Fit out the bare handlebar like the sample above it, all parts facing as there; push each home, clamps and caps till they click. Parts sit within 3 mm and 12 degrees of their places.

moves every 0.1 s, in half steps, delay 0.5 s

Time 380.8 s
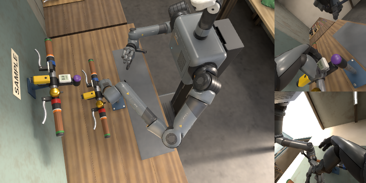C566 R494761409474516405495401485070t517503624i528590625m506590625r487540566e584772495 L463785380483598507531512406034t517481623i526430625m506430625r486457556e548745300

L494504490
L494504490
L497504494494500503500
L498504496488498505500
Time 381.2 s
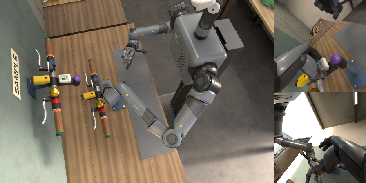C566 R494761409474516405496401485070t517503624i528590625m506590625r487540566e584772495 L463786380483598508531513406034t517481623i526430624m506430625r486457556e548746300

L499506497485498505500
L500508500483498506500
L499508502480500507500
R499500497 L501508503481500505500
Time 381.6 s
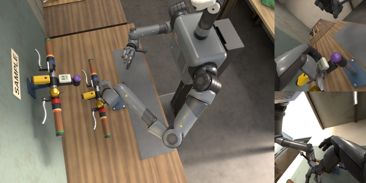C566 R494761409474516405496401485070t517503624i528590625m506590625r487540566e584772495 L463786379483598508531513406034t517481623i526430625m506430625r486457556e548746300

L501506503489498503500
L502504501
L500502500499500502500
L500504500
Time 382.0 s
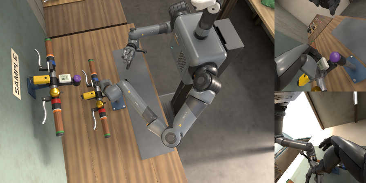C566 R494761409474516405496401485070t517503624i528590625m506590625r487540566e584772495 L463787379479598497531503405034t517481623i526430625m506430625r486457556e547745300

hold
hold
L500500500
hold
